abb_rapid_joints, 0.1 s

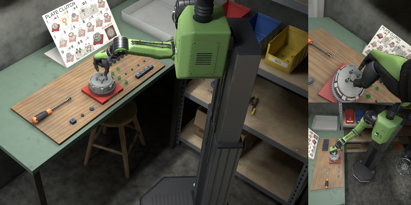R joints -6 27 116 -82 52, 440 -332 992, 4 3 -100, 75 -66 1, 20, tips 15 22 124, 15 72 126, 6 43 74, -10 40 66. Torso joints 885. Base. Camera 318 1284 2317, -6 -72 -69, -100 5 4
MoveAbsJ [-5.8,27.1,116.2,-81.9,52.0], vmax, fine, tool0;
g_MoveTo 19.9;
Set_thumb [15.1,22.4,124.2];
Set_index [15.0,71.7,125.7];
Set_middle [6.1,43.0,74.3];
Set_ring [-9.9,39.9,66.1];
Set_torso [885.2];
Set_base [0.0,0.0,0.0];

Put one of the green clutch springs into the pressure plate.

MoveAbsJ [-5.7,27.2,116.3,-82.2,51.9], vmax, fine, tool0;
Set_thumb [15.2,22.3,124.2];
Set_index [14.9,71.2,125.7];
Set_middle [6.0,43.2,74.6];
Set_ring [-9.8,39.9,66.2];
